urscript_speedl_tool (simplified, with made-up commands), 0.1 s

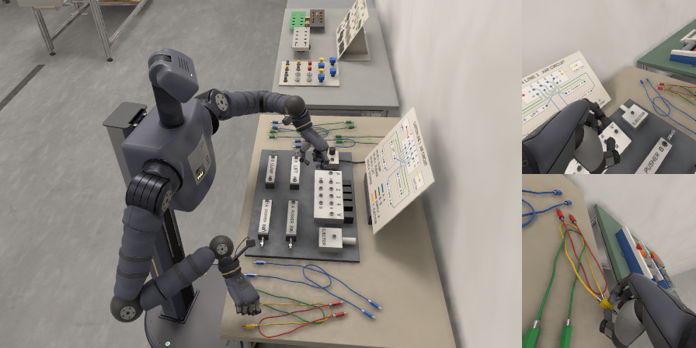R -92 1209 739, -7 98 -18, 68 -9 -73, 3, tips 18 34 106, 18 58 108, 7 45 64, -10 42 57, -21 41 52. L 137 1009 1173, -16 94 -30, -89 0 45, 11, tips 17 -28 106, 18 -66 108, 6 -44 74, -10 -40 66, -21 -39 60. Base. Camera 1250, -3 66 75, 100 4 0

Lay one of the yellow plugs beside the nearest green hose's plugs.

right: speedl(in_tool([0.000, 0.000, 0.000, 0.00, 0.00, 0.00]), a=5)
right: rq_move(255)
right: set_thumb([0.000, 0.000, 0.000])
right: set_index([0.000, 0.000, 0.000])
right: set_middle([0.000, 0.000, 0.000])
right: set_ring([0.000, 0.000, 0.000])
right: set_little([0.000, 0.000, 0.000])
left: speedl(in_tool([0.000, 0.000, 0.000, 0.00, 0.00, 0.00]), a=5)
left: rq_move(224)
left: set_thumb([0.000, 0.000, 0.000])
left: set_index([0.000, 0.000, 0.000])
left: set_middle([0.000, 0.000, 0.000])
left: set_ring([0.000, 0.000, 0.000])
left: set_little([0.000, 0.000, 0.000])
set_base([0.000, 0.000, 0.00])
